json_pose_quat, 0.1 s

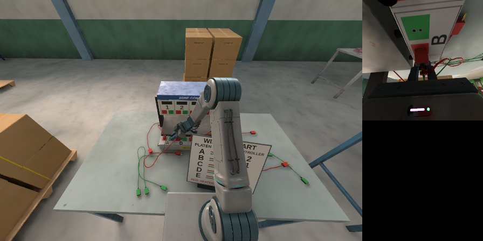R 528 221 81, 1 63 -77, -100 2 0, 19. Base. Camera 5 151 766, 71 1 -70, 1 -100 0
{"arm": {"position": [0.528, 0.221, 0.081], "rotation": [0.240, -0.660, 0.672, 0.237], "gripper": 0.019}, "base": [0.000, 0.000, 0.000]}

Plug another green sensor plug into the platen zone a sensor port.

{"arm": {"position": [0.528, 0.221, 0.082], "rotation": [0.239, -0.662, 0.669, 0.238], "gripper": 0.034}}
